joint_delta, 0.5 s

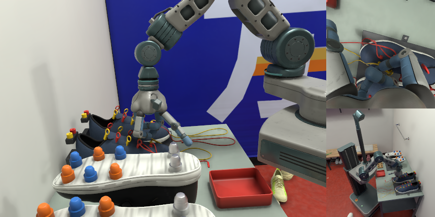R joints 21 -75 36 99 -9 41 40, 432 307 80, -6 12 -99, 94 35 -1, 83, tips 0 -126 136, 7 0 131, 0 -24 98, -8 0 132. Torso joints 573. Base. Camera -122 708 433, 72 -60 -34, -66 -75 -7

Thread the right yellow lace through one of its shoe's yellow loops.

R525464472552531390641501t500500499i498500498m500500500r502500498 B500500500
